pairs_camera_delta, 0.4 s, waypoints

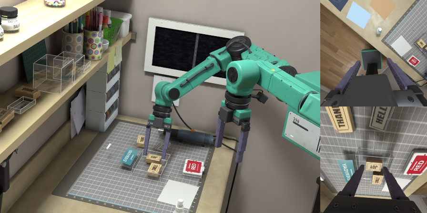R -20 169 1909, -17 98 8, 97 18 -17, 57. L 189 121 1472, -10 91 41, -53 -40 75, 80. Camera 981, 10 -91 -41

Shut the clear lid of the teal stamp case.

R: position x=-6 y=-24 z=-19 rotation rx=+6.7 ry=-6.3 rz=-4.2 | L: position x=+1 y=+0 z=+0 rotation rx=+0.0 ry=+0.0 rz=+0.1
